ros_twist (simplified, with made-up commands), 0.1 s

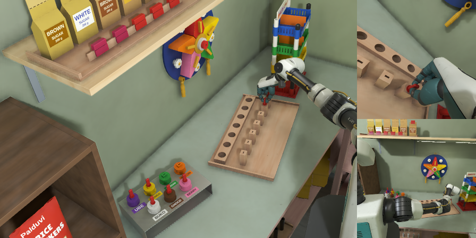R 460 -699 98, 4 0 -100, 100 -5 4, 0, tips 15 37 124, 17 55 125, 6 43 72, -10 40 64, -22 39 58. Base. Camera 134 737 1250, 37 -67 -65, -91 -40 -10

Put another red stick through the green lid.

twist: {linear: {x: 0.003, y: -0.003, z: 0.165}, angular: {x: 0.00, y: 0.00, z: 0.00}}
gripper: {position: 0.000}
thumb: {thumb_x: 0.000, thumb_y: 0.000, thumb_z: 0.000}
index: {index_x: 0.000, index_y: 0.000, index_z: 0.000}
middle: {middle_x: -0.005, middle_y: 0.001, middle_z: -0.014}
ring: {ring_x: 0.000, ring_y: 0.000, ring_z: -0.017}
little: {little_x: 0.005, little_y: 0.009, little_z: -0.016}
cmd_vel: {linear: {x: 0.000, y: 0.000}, angular: {z: 0.00}}
